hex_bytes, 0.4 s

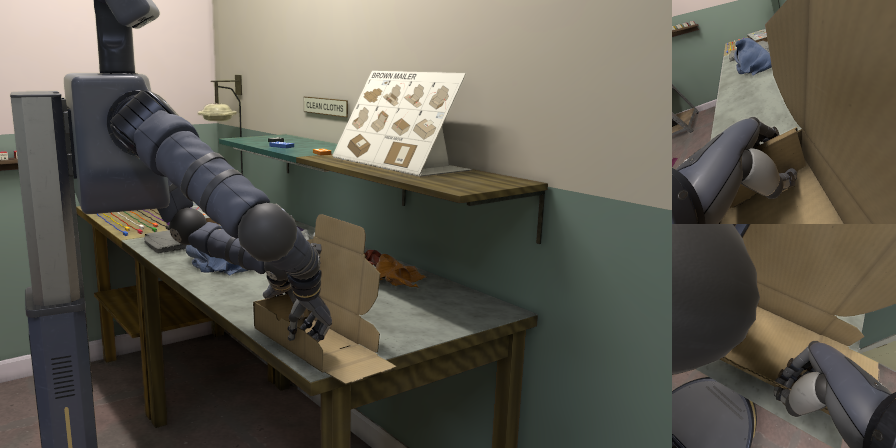R -89 608 1420, -47 88 8, 74 34 58, 0, tips 15 37 123, 20 50 125, 5 52 122, -11 54 119, -27 51 109. L -99 628 1625, 35 91 22, 49 2 -87, 24, tips 15 -27 123, 21 -66 125, 4 -65 125, -12 -63 121, -28 -64 109. Base. Camera 651, 0 24 97, 100 0 0

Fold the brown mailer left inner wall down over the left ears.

800800800800800800FFF8008008008008008008008008008008008008008008008107E67E55C87E2714FFF8007AB7E98068497E47FE8447F57FF8227F580C82D800800800800
